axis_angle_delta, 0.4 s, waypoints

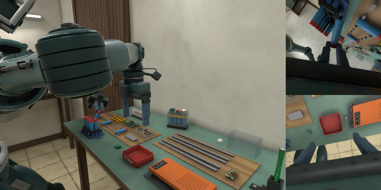R 357 -337 158, 0 0 -100, 0 -100 0, 99. L 396 40 91, -35 -86 -37, 90 -19 -40, 16. Base. Camera 47 -775 347, 61 77 -21, 78 -62 -3

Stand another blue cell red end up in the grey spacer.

right rotation: -0.58 -0.82 -0.03 0.7
left position: -1.3 -1.1 0.5; rotation: -0.67 -0.29 -0.69 18.0; gripper: 0.9
base: 0.0 0.0 0.0
